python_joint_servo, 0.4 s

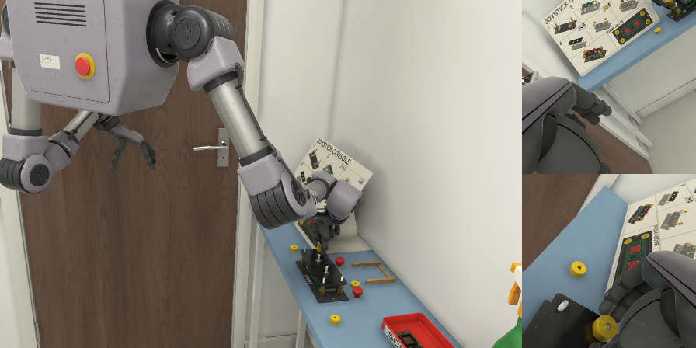R joints -9 33 92 54 -52 -39, 405 -413 863, -1 -2 -100, 85 53 -1, 30, tips 15 24 124, 22 70 126, 5 70 126, -11 40 66, -27 38 59. L joints -17 -2 139 25 -94 -39, 320 189 1018, 0 0 -100, -70 72 0, 96, tips 15 12 123, 26 -105 124, 5 -106 125, -16 -106 122, -40 -102 103. Torso joints 615. Base. Camera -721 -684 1484, 87 37 -34, 41 -91 6
right.servo_j([-0.161, 0.572, 1.610, 0.947, -0.913, -0.688])
right.gripper.move(0.030)
right.move_thumb(0.015, 0.024, 0.124)
right.move_index(0.022, 0.070, 0.126)
right.move_middle(0.005, 0.070, 0.126)
right.move_ring(-0.011, 0.040, 0.066)
right.move_little(-0.027, 0.038, 0.059)
left.servo_j([-0.303, -0.027, 2.430, 0.432, -1.644, -0.673])
left.gripper.move(0.096)
left.move_thumb(0.015, 0.012, 0.123)
left.move_index(0.026, -0.105, 0.124)
left.move_middle(0.005, -0.106, 0.125)
left.move_ring(-0.016, -0.106, 0.122)
left.move_little(-0.040, -0.102, 0.103)
torso.move(0.615)
base.move(0.000, 0.000, 0.000)

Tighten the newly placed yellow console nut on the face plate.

right.servo_j([0.152, 0.560, 1.278, 1.196, -1.477, -1.604])
right.move_middle(0.005, 0.069, 0.126)
